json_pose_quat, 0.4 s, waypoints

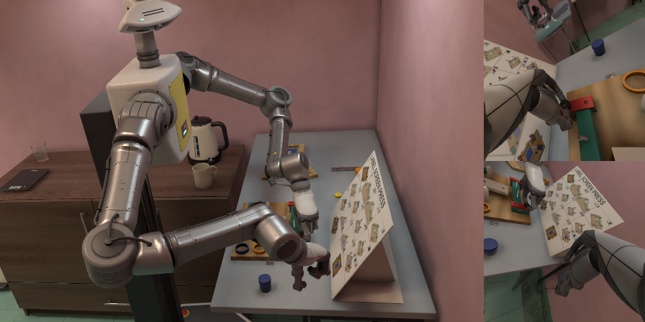R 465 -441 151, 0 0 -100, 74 67 0, 17, tips 16 27 122, 17 75 123, 7 47 80, -11 43 71. L 480 -128 58, 1 1 -100, -22 98 1, 8, tips 17 -34 122, 19 -69 123, 7 -48 68, -11 -46 60. Base. Camera 400 -1259 922, -7 89 -45, 99 3 -11
{"right": {"position": [0.465, -0.441, 0.151], "rotation": [0.001, 0.404, 0.915, -0.002], "gripper": 0.017, "thumb": [0.016, 0.027, 0.122], "index": [0.017, 0.075, 0.123], "middle": [0.007, 0.047, 0.080], "ring": [-0.011, 0.043, 0.071]}, "left": {"position": [0.480, -0.128, 0.058], "rotation": [0.005, -0.110, 0.994, 0.005], "gripper": 0.008, "thumb": [0.017, -0.034, 0.122], "index": [0.019, -0.069, 0.123], "middle": [0.007, -0.048, 0.068], "ring": [-0.011, -0.046, 0.060]}, "base": [0.000, 0.000, 0.000]}

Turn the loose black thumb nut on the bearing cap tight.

{"right": {"thumb": [0.016, 0.028, 0.122]}, "left": {"position": [0.482, -0.130, 0.058], "rotation": [-0.002, 0.118, 0.993, 0.003], "gripper": 0.000, "thumb": [0.018, -0.046, 0.118], "index": [0.021, -0.055, 0.117], "ring": [-0.011, -0.045, 0.061]}}
